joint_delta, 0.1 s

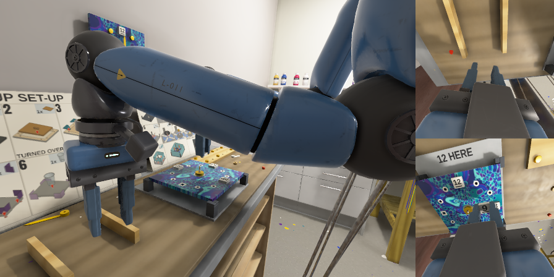R joints -22 10 97 0 -107 22, 464 -62 965, 0 -1 -100, 0 -100 1, 23. L joints 15 -3 110 0 -107 -34, 398 304 948, 0 0 -100, -32 -95 0, 34. Torso joints 816. Base. Camera 145 461 1136, 49 -85 -21, -86 -51 5

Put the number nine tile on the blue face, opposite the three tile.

R428522467504512573477 L500500500500500500500 B500500500
